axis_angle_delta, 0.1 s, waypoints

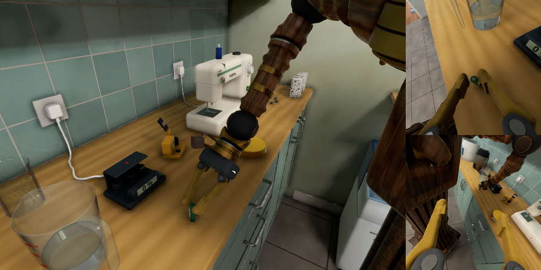R 347 -87 310, -36 85 -38, 92 40 3, 100. L 220 457 51, -45 61 -66, 81 59 0, 20. Camera -139 477 416, 87 -10 -48, -12 -99 -1

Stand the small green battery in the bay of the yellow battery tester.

right position: 0.1 -0.1 0.0; rotation: -0.74 -0.37 -0.56 0.1
left position: -0.1 0.2 -0.2; rotation: -0.04 -0.60 -0.80 0.4; gripper: 0.0
